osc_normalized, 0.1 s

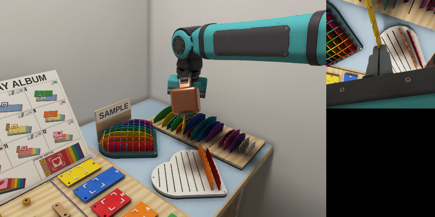R 566 348 137, 5 -1 -100, -23 -97 -1, 1. Base. Camera -108 450 482, 90 -4 -44, -3 -100 3

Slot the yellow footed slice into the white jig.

[-0.144, -0.046, -0.004, -0.002, -0.008, 0.075, 1.00, 0.000, 0.000, 0.000]
